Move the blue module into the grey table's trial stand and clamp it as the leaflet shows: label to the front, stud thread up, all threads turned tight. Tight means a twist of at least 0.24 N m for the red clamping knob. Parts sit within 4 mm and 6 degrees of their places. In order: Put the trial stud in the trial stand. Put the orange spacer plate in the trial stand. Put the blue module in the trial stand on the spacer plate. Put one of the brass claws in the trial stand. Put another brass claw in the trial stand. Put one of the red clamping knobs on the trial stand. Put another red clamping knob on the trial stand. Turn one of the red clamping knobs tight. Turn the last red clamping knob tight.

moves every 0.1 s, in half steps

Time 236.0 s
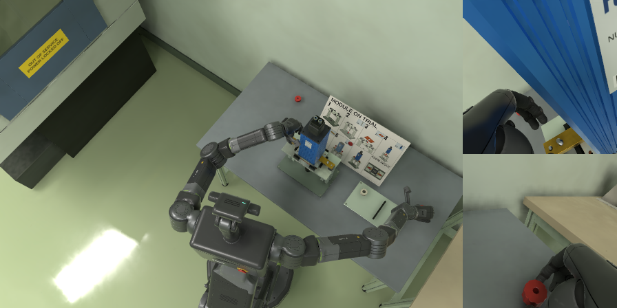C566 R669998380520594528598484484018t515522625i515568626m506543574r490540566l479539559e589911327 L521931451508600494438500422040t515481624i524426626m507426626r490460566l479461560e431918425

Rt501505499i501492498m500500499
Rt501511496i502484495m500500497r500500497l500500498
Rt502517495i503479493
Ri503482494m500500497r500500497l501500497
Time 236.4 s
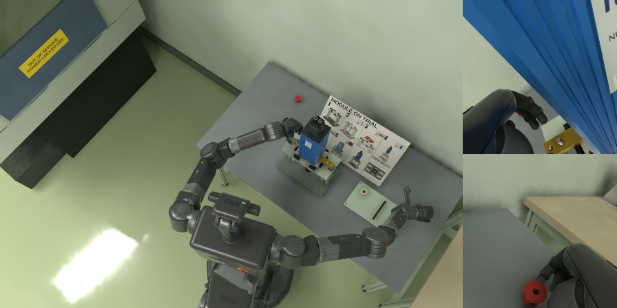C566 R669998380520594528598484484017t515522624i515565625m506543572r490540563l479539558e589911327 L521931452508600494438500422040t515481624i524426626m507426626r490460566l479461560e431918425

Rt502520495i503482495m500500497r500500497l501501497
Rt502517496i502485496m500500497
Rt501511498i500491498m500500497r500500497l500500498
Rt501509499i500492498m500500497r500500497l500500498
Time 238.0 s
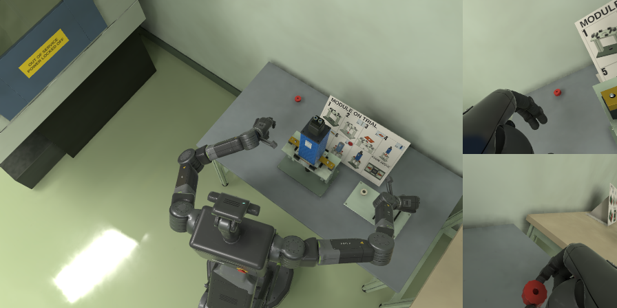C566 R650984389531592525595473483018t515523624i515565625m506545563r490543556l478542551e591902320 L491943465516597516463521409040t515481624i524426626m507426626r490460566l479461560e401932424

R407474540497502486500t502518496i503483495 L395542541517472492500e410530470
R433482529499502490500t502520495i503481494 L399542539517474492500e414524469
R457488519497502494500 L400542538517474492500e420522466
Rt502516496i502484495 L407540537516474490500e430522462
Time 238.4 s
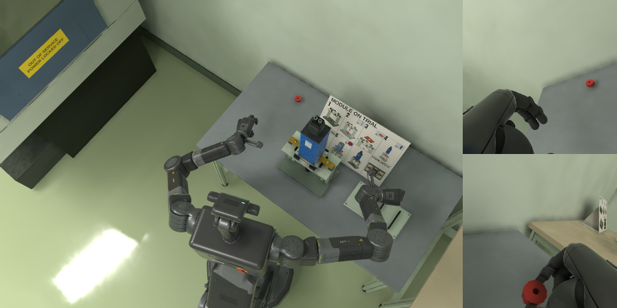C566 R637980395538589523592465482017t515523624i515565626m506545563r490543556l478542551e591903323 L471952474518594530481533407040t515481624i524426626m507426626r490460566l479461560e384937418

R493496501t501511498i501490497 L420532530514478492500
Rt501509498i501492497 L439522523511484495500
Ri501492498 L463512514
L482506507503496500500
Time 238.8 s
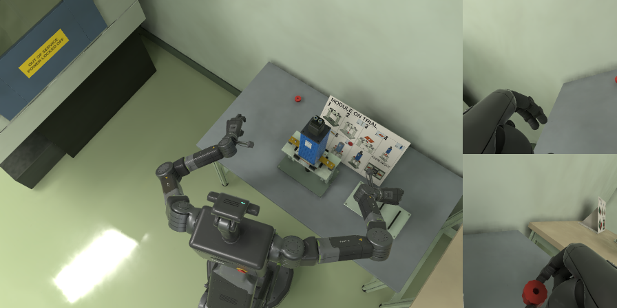C566 R636980396538590523592465483018t515523624i515566625m506545563r490543556l478542551e591903324 L460957479518591539493540409040t515481624i524426626m507426626r490460566l479461560e375940412

hold
L499500499
hold
hold
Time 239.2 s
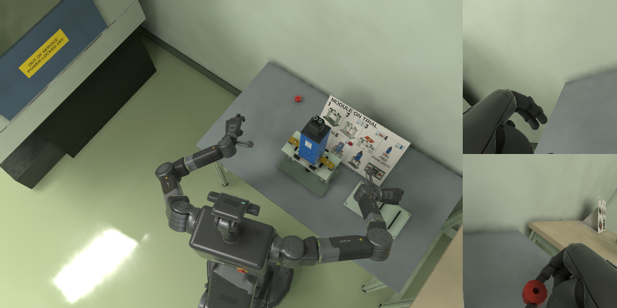C566 R636980396538590523592465483018t515523624i515566626m506545563r490543556l478542551e591903324 L459957479517590539494541409040t515481624i524426626m507426626r490460566l479461560e375940412

hold
L497498500
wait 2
Li499498500m499501499
Lt500507501i498491501m499510495
Lt500518501i496479501m498522479
Lt500526500i494474499m500528461
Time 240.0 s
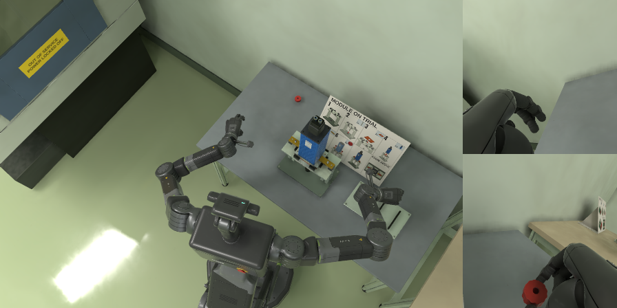C566 R636980396538590523592465483018t515523624i515566626m506545563r490543556l478542551e591903324 L459957480517590539494540409046t515488625i522416627m505437619r490460566l479461560e375940412

Lt500525498i494480498m501520456
Li495488497m501508472
hold
Lm500500496
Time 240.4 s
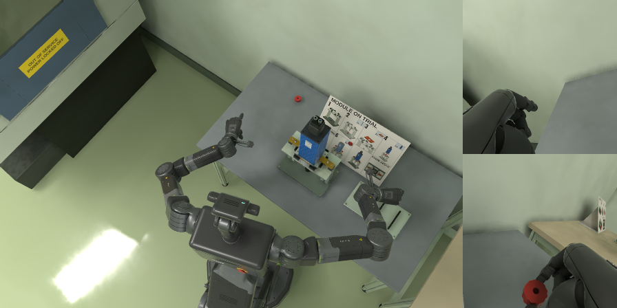C566 R636980396538590523592465483018t515523624i515566626m506545563r490543556l478542551e591903324 L459957480517590539494541409072t515512623i516395624m506456577r490460566l479461560e375940412

hold
B501502497
B502507489
L497500500 B505515476
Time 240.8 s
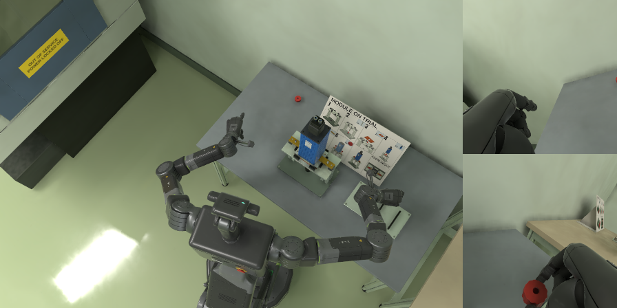C566 R636981393538590522592465481018t515523624i515566626m506545563r490543556l478542551e590903323 L461957480518590539492541409072t515512623i515394624m506456574r490460566l479461560e375940414

B508524463
B511531451
B513538441
B515543432
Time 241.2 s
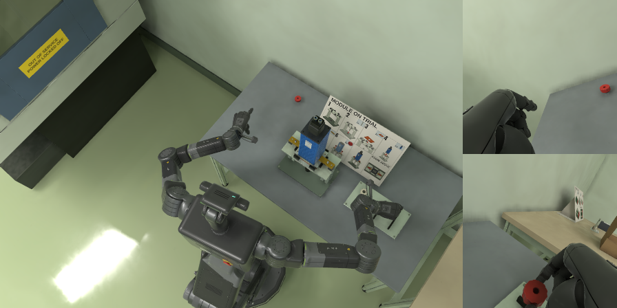C566 R632980375541590516588465468018t515523624i515566626m506545563r490543556l478542551e578903313 L471957487524590536479541411072t515512623i515394624m506456574r490460566l479461560e377940431

B517547426
B519550420
B520551418
B520552418
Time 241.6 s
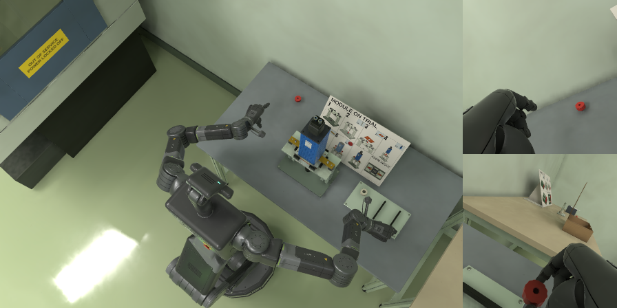C566 R621980349544590507579465449018t515523624i515566626m506545563r490543556l478542551e555903301 L490957494531590529459541418072t515512623i515394624m506456574r490460566l479461560e385940460

B519550420
B518547425
B516543431
L500498500 B514538441
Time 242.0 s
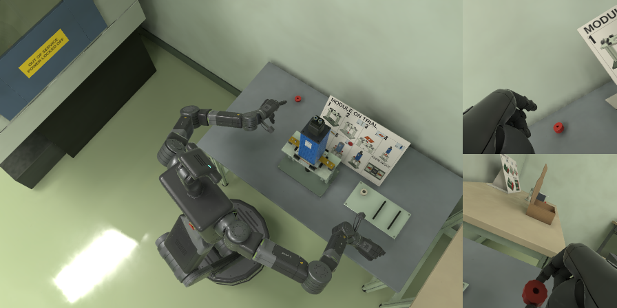C566 R607980328544590497566465434018t515523624i515566626m506545563r490543556l478542551e531903294 L508957497536590522443540428072t515512623i515394624m506456574r490460566l479461560e399940486

B511532450
B508524462
B505515475
B503508488
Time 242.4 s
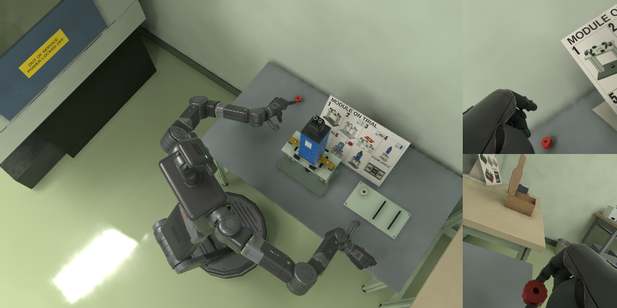C566 R598980319544590493559465428018t515523624i515566626m506545563r490543556l478542551e518903292 L517957497538590518436540434072t515512623i515394624m506456574r490460566l479461560e409940498

hold
hold
hold
hold
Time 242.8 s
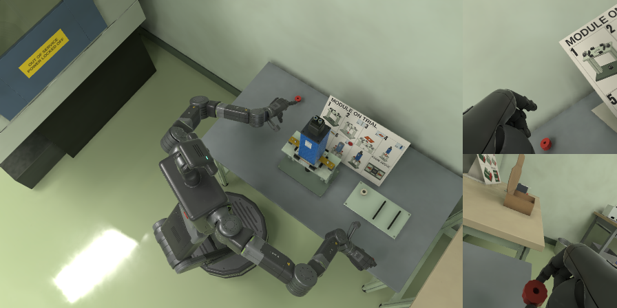C566 R598980318544590493559465427018t515523624i515566626m506545563r490543556l478542551e517903293 L517957497538590519436541434072t515512623i515394624m506456574r490460566l479461560e409940499

hold
L501506513497498500500t500494502i500502501
L505516523494494500500t500488502i500507502
L512530541492488500500t500484501i500511501
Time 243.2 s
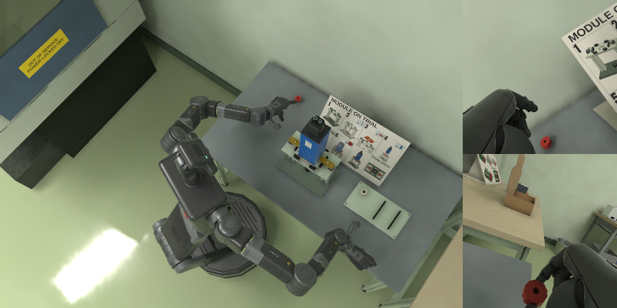C566 R598980319544590493559465427018t515523624i515566626m506545563r490543556l478542551e517903293 L518959499538591518438539432062t515504625i515399625m506456574r490460566l479461560e409940499

L519542557489484500500i500512501
L524552574486482500500t500501500i500503501
L527558580484480498500t500492500i500512500m500500498r500500498l500499498
L527560582484478498500t500499500i500503500m500501500r500500499l500499500
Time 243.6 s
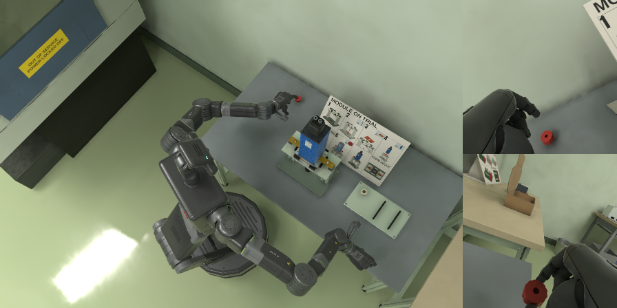C566 R598980319544590493559465427018t515523624i515566626m506545563r490543556l478542551e517903293 L523970513536592513447532421047t515496625i515412626m506456573r490460566l479461559e413942497

L528562581483478500500t500489500i500506500m500500499l500500499
L527562582483478500500t500484499i500511500m500500497r500500497l500500498e547494485
L527560582483478497500t500502499i500499499m500500501r500500501l500500501e554490484
L526556578484478498500l500500501e558486483
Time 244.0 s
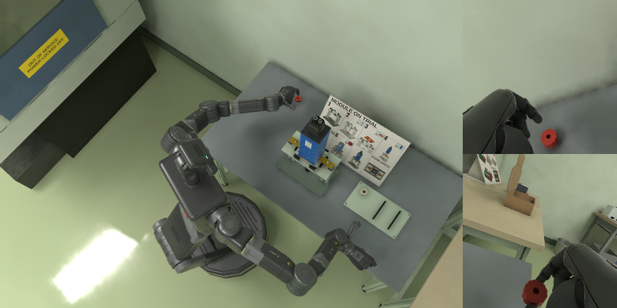C566 R598980319544590493559465427018t515523624i515566626m506545563r490543556l478542551e517903293 L529982528534594508459522411036t515487624i515417626m506457573r490460565l479461559e421941493

L523550570486480500500
Rt501508499i501490498 L518536553490484498500
L512524536493490498500
L504510518
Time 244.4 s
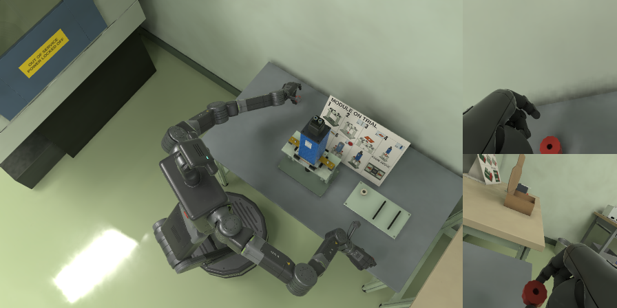C566 R598980319544590493559465427018t515522625i515565626m506545563r490543556l478542551e517903293 L532990537534594504467516407046t515495624i515411625m506457575r490460566l479461560e431939490

hold
hold
hold
hold
L500506500t500492500i500507500
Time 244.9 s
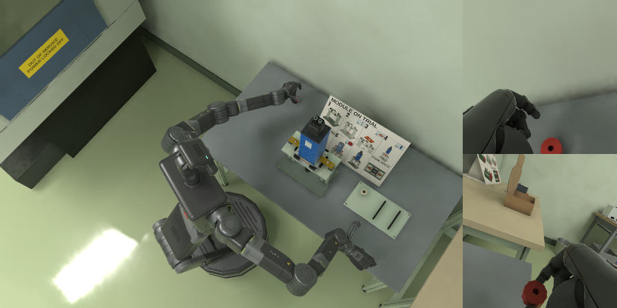C566 R598980319544590493559465427018t515522625i515565626m506545563r490543556l478542551e517903293 L532990538534594504468516407046t515495624i515411625m506457575r490460566l479461560e432938490

L500516500t500486500i500513500
L499530499500498500500t500486500i500513500
L496536499t500489500i500513500
L497534497t500491500i500512500
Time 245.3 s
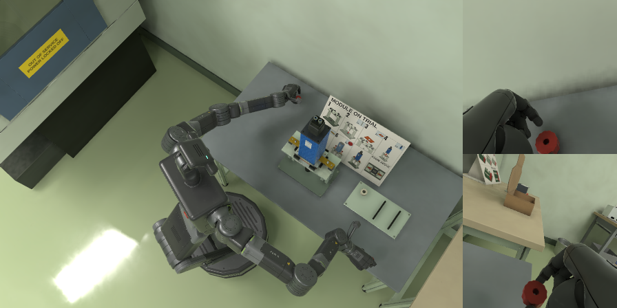C566 R598980319544590493559465427018t515522625i515565626m506545563r490543556l478542551e517903293 L532996537533594504468516406023t515480624i515427625m506457575r490460566l479461560e434939488

L499524499t500492500i500511500
L497512500t500492500i500507500
Lt500501500i500502500
Lt500494498i501509497m500500498r500500498l500500498
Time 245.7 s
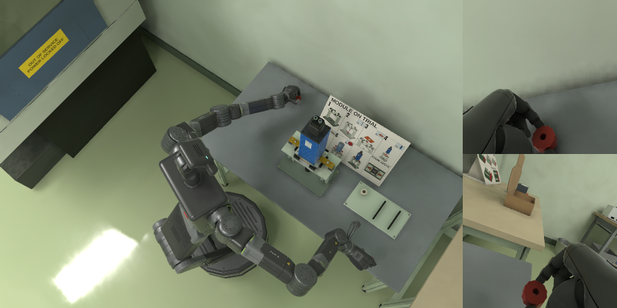C566 R598980319544590493559465427018t515522625i515565626m506545563r490543556l478542551e517903293 L532998537534594505468516406017t515477624i515432626m506457575r490460566l479461559e435940486

Lt500487496i502516495m500500497r500500497l501500497
Lt501484496i502517495m500500497
Lt501482495i502517495m500500497r500500497l501499497
Lt501482496m500500497r500500497
Lm500500497l500500498
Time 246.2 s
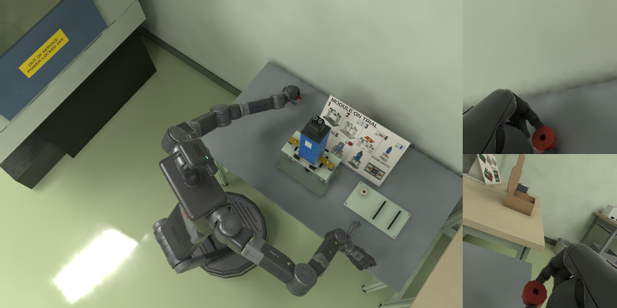C566 R598980319544590493559465427018t515522625i515565626m506545563r490543556l478542551e517903293 L532998537534594504468516406015t515476624i515434625m506457570r490460561l479460555e435940486

Lm500500497r500500497l500500498
hold
Lm500500497r500500497l500499498
R496492504500498500500 L499494501
R493486513499492501500 L499486501m500500497r499499498l500499498
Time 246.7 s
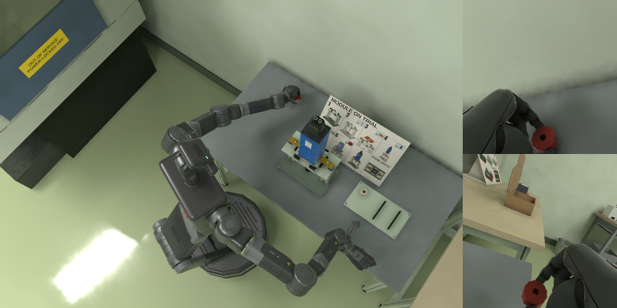C566 R598980319544590493560465428018t515522625i515565626m506545563r490543556l478542551e517903292 L532998537533594504468516406015t515476624i515434625m506457566r491460558l479459553e435940486

R488474525499482504500 L499472499
R482462539497474506500 L496454493
R478452549497466508500 L492438480500502497500m500499498r500499499l500499499
R474448559496462510500 L488426462499506499500
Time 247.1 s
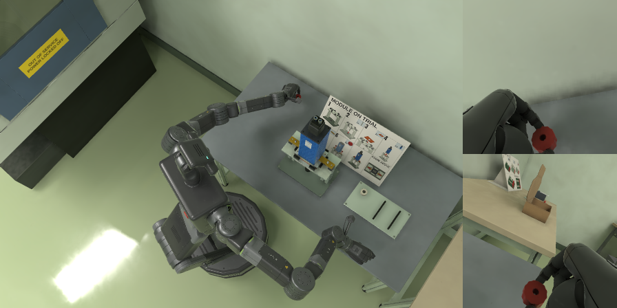C566 R595973327540592499574467441018t515522625i515565626m506545563r490543556l478542551e515900289 L532989535534594504468516407016t515476624i515434625m506456563r490459557l478458551e432940489

R474444559494458511500t502511498i502490497 L485422442499508499500e457500525
R474444562496458510500t502510498i502491497 L484418426499510499500m500499500r500498499e461498523
R475446560497460511500t502511498 L483418419499510499500e466498519
R474446562497460511500t501510498i501492498 L482418415496512499500
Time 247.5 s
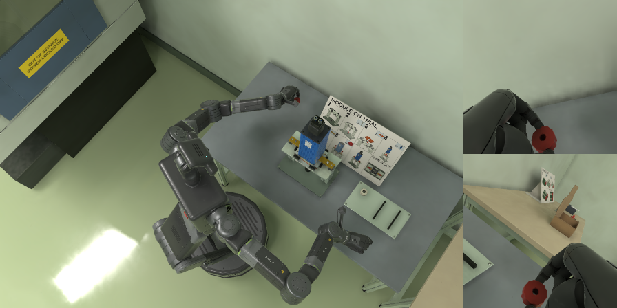C566 R590963339532594506589472464018t515522625i516565625m506545563r490543556l478542551e511896284 L529974521535594502462516409016t515476624i515434625m506455563r490457556l478458551e424940493

R475444560497458511500 L480416416496512499500
R474444562496458510500 L480416416499512499500
R474444562496458510500 L482416415499510499500
R474446562496460510500 L482416415499510499500
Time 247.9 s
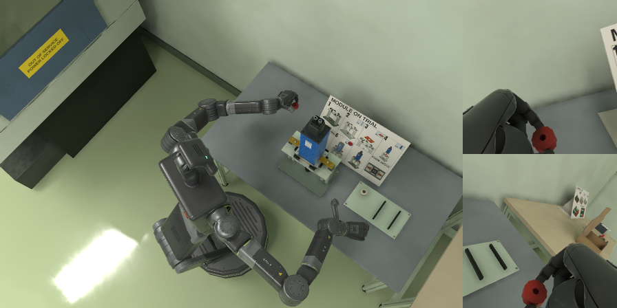C566 R585953351523597511597478491018t515523624i515566625m506545563r490543556l478542551e510894282 L525958505537593498456516411016t515476624i515434625m506455563r490457556l478458551e421940495

R475446560497460511500i501490497 L483416416496512499500e513484507
R475444563496458513500i501491498 L482414415497512500500e520480506
R475444563494458511500 L482414415497512500500e527480502
R475444563496458510500t501509498 L482414415499510499500e535480496
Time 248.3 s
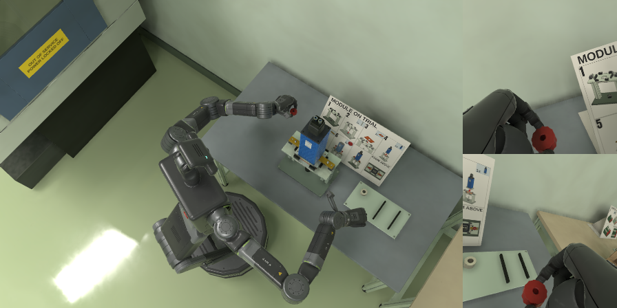C566 R581944363513598513597485518018t515523624i515566626m506545563r490543556l478542551e511891283 L522942488537593495450515415016t515476624i515434625m506455563r490457556l478458551e424937496

R474446562496460510500e517476520 L483416416497512497500e527486499
R475444563497458511500 L482416415499512499500
R475444563496460510500 L483428413499510501500
R475446563496460510500 L485446409500506503500
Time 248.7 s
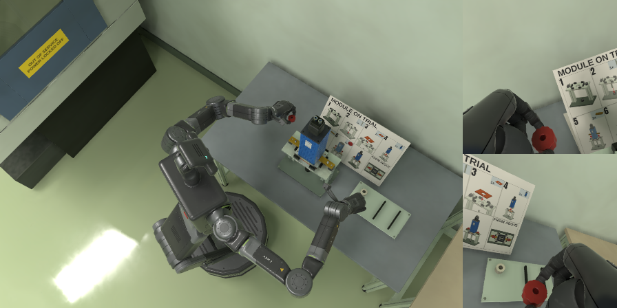C566 R576933375502599512590493544018t515523624i515566626m506545563r490543556l478542551e514887288 L519928472537592492445515418016t515476624i515434625m506455563r490457556l478458551e432933494

R474446562496460510500 L487474406501502504500
R474446562496458513500 L489502405504500504500
R474446562497458511500 L491518416506498506500
R475450563497460511500 L493520438504498504500e533500471
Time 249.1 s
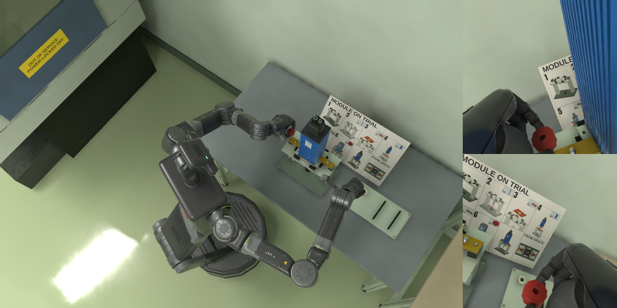C566 R571924387492599509575500567018t515523624i515566626m506545563r490543556l478542551e520883296 L517928455535594495444516418016t515476624i515434625m506455563r490457556l478458551e442933486

R475462560500460508500e525482548 L495512463503498503500e520494486
R476476556501458507500
R479492548506460506500
R481506544510460507500
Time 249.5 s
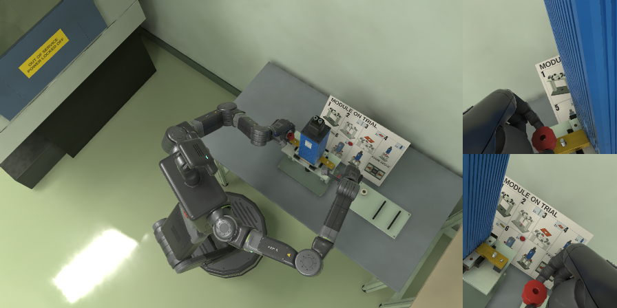C566 R567920397485599507554502584018t515523624i515566626m506545563r490543556l478542551e524881304 L517929452534594495445516418016t515476624i515434625m506455563r490457556l478458551e444932484

R482514542513460507500
R484516541514460506500
R482516542513460504500
R482516542511460506500
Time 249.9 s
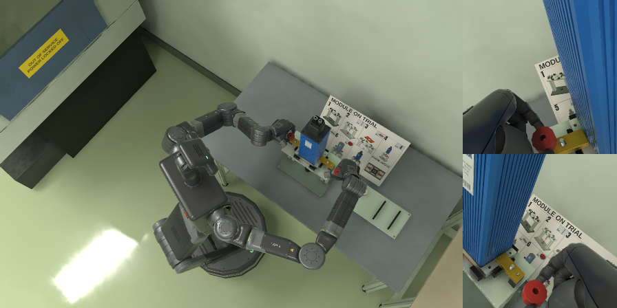C566 R564924405478597510530496595018t515523624i515566626m506545563r490543556l478542551e527885311 L517929451534594495445516418016t515476624i515434625m506455563r490457556l478458551e444932484

R481516544511460506500
R482518542513460507500
R484516541514462506500t501510498i501490497e516522557
R485516539513462504500t501509499
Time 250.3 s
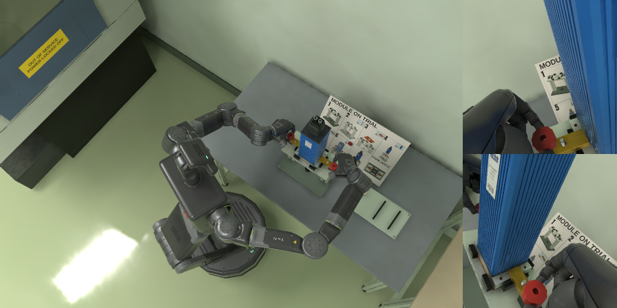C566 R562927413471595512504489599018t515523624i515565625m506545563r490543556l478542551e530891321 L517930451534594495445516418016t515476624i515434625m506455563r490457556l478458551e444932484

R485512534510468504500t501511498i501489497 L497498500
R487508527507476504500t501509499i501491498
R491504514504486501500
R494500506
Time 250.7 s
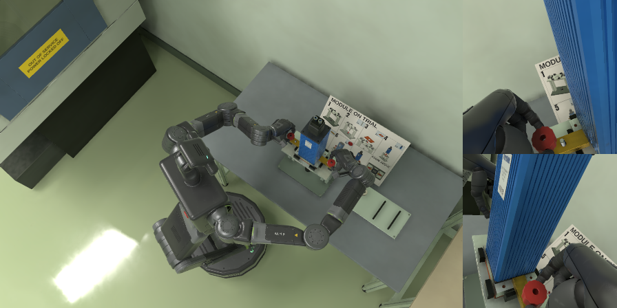C566 R560929418467594511489485598018t515522625i515565625m506545563r490543556l478542551e532893329 L517930452534594495445516418016t515476624i515434625m506455563r490457556l478458551e445932484

Rt501509498
hold
hold
R494500511 L506500500
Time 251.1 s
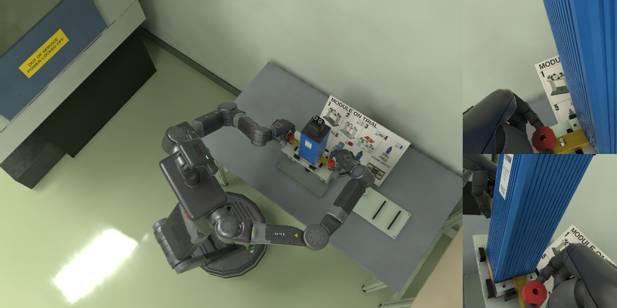C566 R560929417468594511489484598018t515522624i515565625m506545563r490543556l478542551e532894330 L517930451534594495445516418016t515476624i515434625m506455563r490457556l478458551e445932484

R491504520499500501500 L516502496499500501500
R487508527 L524504493e514484497
R488512528 L527508493e513476504
R491518520 L520514497e504482507
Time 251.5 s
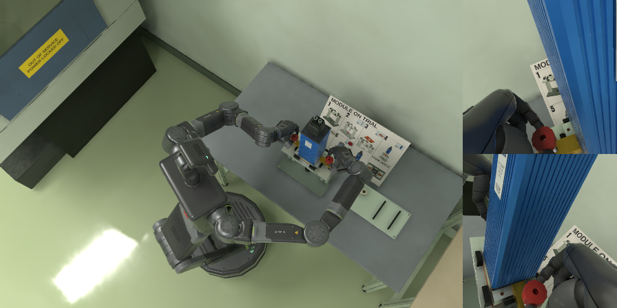C566 R558931422467594511489485598018t515522624i515565625m506545563r490543556l478542551e532894333 L522931450533594495445515418016t515476624i515434625m506455563r490457556l478458551e447930484

R493522510 L509518497
R496522501 L500520500
R497518500 L497518500
R497512500 L496514501
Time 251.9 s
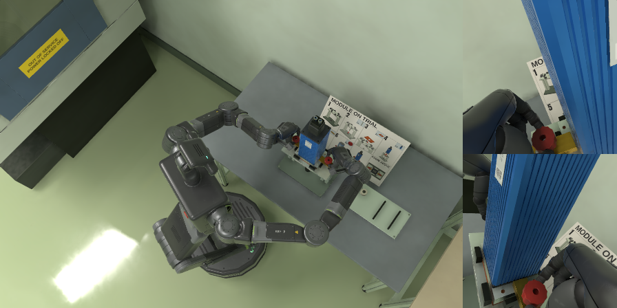C566 R558936423467594511490485598018t515522624i515565625m506545563r490543556l478542551e532896334 L523935450533594495445515418016t515476624i515434625m506455563r490457556l478458551e446930484

R497508500500502500500 L496510501500502500500
R496504501500512500500 L497504503500512500500
R496502499500526500500t501511498i502490497 L499500501500526500500
R496500499500534500500t501513498i502489497 L497500503500532500500
